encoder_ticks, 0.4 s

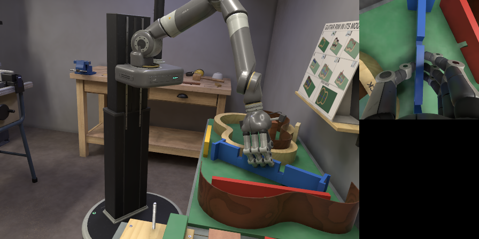R joints -31 51 -30 105 75 17 18, 702 55 928, 42 -3 -91, 12 -99 9, 12, tips 0 -18 175, 30 17 178, 0 17 178, -30 16 178. Torso joints 884. Base. Camera 1114 -776 1346, -68 66 -32, 68 73 7
1701,2632,1710,3243,2898,2244,2253,12,0,-18,175,30,17,178,0,17,178,-30,16,178,884,0,0,2048

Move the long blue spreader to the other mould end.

1713,2634,1727,3243,2917,2232,2236,0,0,7,163,30,4,173,0,2,173,-30,3,173,884,0,0,2048
